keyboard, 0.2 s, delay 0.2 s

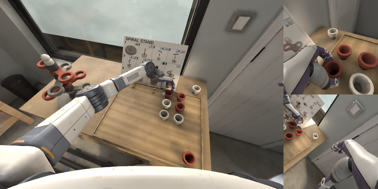R 450 245 179, 0 100 0, 0 0 100, 96, tips 15 -12 123, 21 106 124, 4 106 125, -13 107 122, -28 104 102. L 174 544 441, 26 87 -43, -85 0 -52, 49, tips 15 -13 124, 24 -77 125, 7 -78 125, -9 -40 66, -21 -39 59. Base. Head 0 52. Camera 594, 0 79 62, 100 0 0

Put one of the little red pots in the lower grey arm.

L> r15 x17 index 0 2 0 middle 1 2 0 ring 0 0 -2 little 1 0 -2
